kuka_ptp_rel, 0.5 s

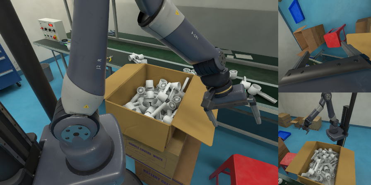R joints -1 26 101 -45 34 -12, 538 -79 1014, 42 -39 -82, -60 56 -58, 110. Torso joints 531. Camera 159 -309 1381, 19 77 -61, 97 -25 -1

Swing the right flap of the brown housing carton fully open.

END
